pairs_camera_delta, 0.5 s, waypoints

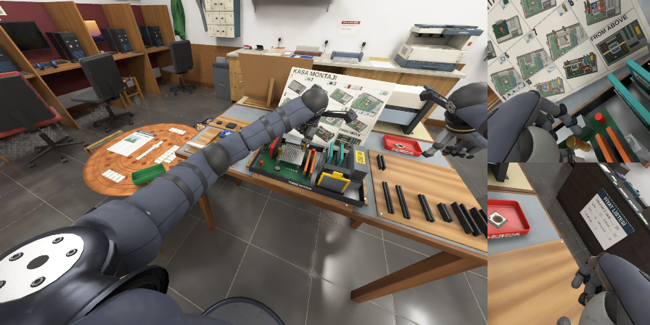R 613 -18 520, -1 73 68, 99 -9 11, 25, tips 17 19 106, 16 75 108, 6 44 74, -10 40 66, -21 39 60. L 243 -80 634, 0 72 69, -42 63 -66, 2, tips 4 -35 124, 26 -60 126, 7 -45 69, -10 -42 62, -21 -41 56. Base. Camera 1261, 0 -73 -68

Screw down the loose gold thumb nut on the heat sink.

R: position x=+0 y=+0 z=+0 rotation rx=+0.0 ry=-0.1 rz=-0.1 grip=+1 thumb thumb_x=+0 thumb_y=+0 thumb_z=+0 index index_x=+0 index_y=+1 index_z=+0 middle middle_x=+0 middle_y=+0 middle_z=+0 ring ring_x=+0 ring_y=+0 ring_z=-1 little little_x=+0 little_y=+0 little_z=+0 | L: position x=+0 y=+0 z=+0 grip=-2 thumb thumb_x=+13 thumb_y=-8 thumb_z=-3 index index_x=-9 index_y=+10 index_z=-3 middle middle_x=+0 middle_y=+0 middle_z=-1 ring ring_x=+0 ring_y=+0 ring_z=+0 little little_x=+0 little_y=+0 little_z=+0 | base forward=+0 left=+0 turn_left=+0.0
